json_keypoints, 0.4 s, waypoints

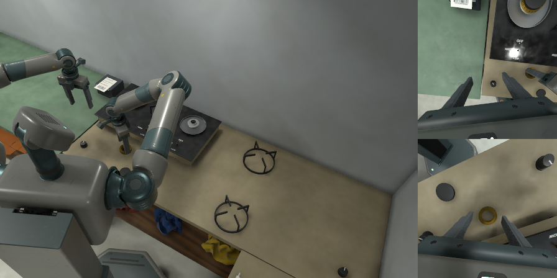R 543 -17 901, 0 0 -100, 82 57 0, 85. L 660 200 1054, 0 0 -100, -18 -98 0, 87. Base. Camera -449 -463 2116, 66 2 -75, 7 -100 4
{"right": {"points": [543.4, -17.1, 1021.5, 500.5, -46.5, 901.4, 586.2, 13.3, 901.6]}, "left": {"points": [660.0, 200.2, 1173.5, 650.7, 147.2, 1053.6, 669.6, 252.9, 1053.5]}, "base": [0.0, 0.0, 0.000]}

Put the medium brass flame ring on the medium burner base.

{"right": {"points": [545.7, -15.9, 1001.3, 503.0, -45.7, 881.2, 588.7, 14.2, 881.4]}, "left": {"points": [660.0, 200.0, 1173.5, 650.8, 147.2, 1053.5, 669.6, 252.9, 1053.5]}, "base": [0.0, 0.1, 0.000]}
